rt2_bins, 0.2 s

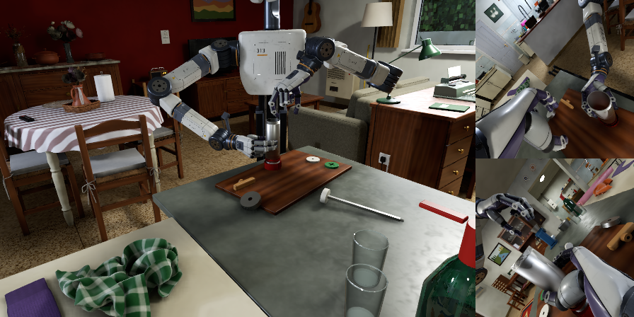R 430 -3 119, -17 99 -2, 99 17 1, 46, tips 16 16 124, 24 78 125, 7 77 125, -10 43 56, -22 42 51. L 519 40 257, 0 0 -100, -34 94 0, 56, tips 15 -11 125, 24 -82 125, 6 -82 126, -10 -40 66, -21 -40 59. Base. Camera 1582 -23 519, -92 -9 -37, -8 100 -4

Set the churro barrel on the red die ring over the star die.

0 128 128 128 128 128 128 171 127 114 134 129 136 130 128 135 131 128 128 128 128 128 128 126 127 128 128 128 147 77 128 133 128 128 123 128 128 123 128 128 128 128 128 128 128 128 128 128
